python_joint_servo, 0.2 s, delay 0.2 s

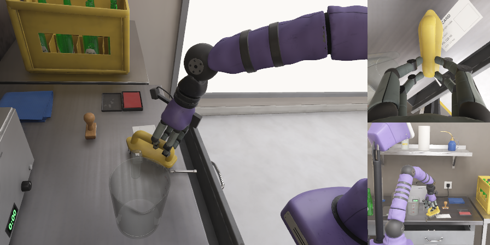R joints -75 31 -18 90 18 50 92, 306 515 983, 3 21 -98, 75 -65 -11, 21, tips 18 -18 146, 18 18 146, -18 19 146, -18 -18 146. Torso joints 513. Camera -138 638 1442, 73 -27 -63, -23 -96 14
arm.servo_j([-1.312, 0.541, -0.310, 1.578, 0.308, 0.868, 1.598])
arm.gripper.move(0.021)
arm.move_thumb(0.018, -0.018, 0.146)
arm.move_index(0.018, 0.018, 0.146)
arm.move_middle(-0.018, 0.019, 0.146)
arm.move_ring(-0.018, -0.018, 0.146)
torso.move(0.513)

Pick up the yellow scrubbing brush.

arm.servo_j([-1.428, 0.418, -0.378, 1.791, 0.272, 0.766, 1.803])
arm.gripper.move(0.006)
arm.move_thumb(0.018, -0.006, 0.142)
arm.move_index(0.018, -0.001, 0.139)
arm.move_middle(-0.018, 0.000, 0.139)
arm.move_ring(-0.018, 0.000, 0.138)
